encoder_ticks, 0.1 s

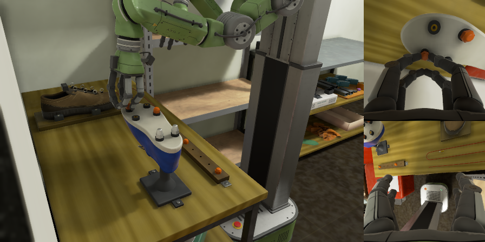R joints 15 -32 28 140 140 156 -152, 344 -164 268, 37 32 -87, 0 -94 -34, 126, tips 18 -74 147, 18 74 147, -18 74 147, -18 -74 147. L joints -6 31 15 63 132 124 68, 655 151 194, 17 5 -98, -28 96 0, 11, tips 19 14 146, 18 -13 146, -18 -5 143, -18 5 142. Torso joints 821. Base. Camera 872 878 538, -43 -77 -47, -88 47 2
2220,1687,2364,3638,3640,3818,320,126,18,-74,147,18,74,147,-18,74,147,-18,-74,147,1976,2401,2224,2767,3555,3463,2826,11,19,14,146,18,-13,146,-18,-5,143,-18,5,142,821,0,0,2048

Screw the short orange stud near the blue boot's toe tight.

2220,1688,2363,3638,3641,3817,321,126,18,-74,147,18,74,147,-18,74,147,-18,-74,147,1992,2388,2248,2755,3620,3452,2525,0,19,-7,135,18,17,129,-18,16,130,-18,-16,131,821,0,0,2048
